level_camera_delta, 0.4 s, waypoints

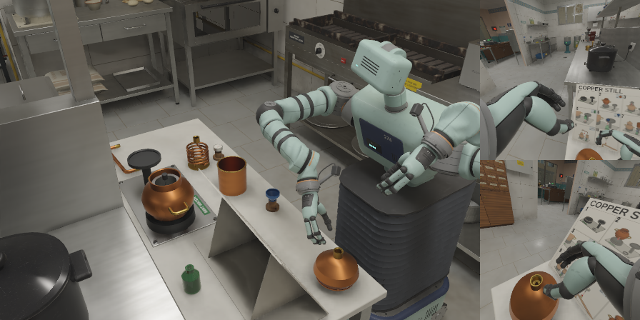R 199 773 834, 49 82 -29, -51 0 -86, 44, tips 13 11 104, 18 68 105, 4 67 105. L 295 547 750, -58 76 28, 43 0 90, 27, tips 12 -20 104, 17 -59 105, 3 -60 105. Base. Camera 927, -2 54 84, 100 3 0

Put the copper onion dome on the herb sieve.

R533550485500499499502t500499500i500500500m500501500 L500500500500500500500t499500500m500500500 B500500500
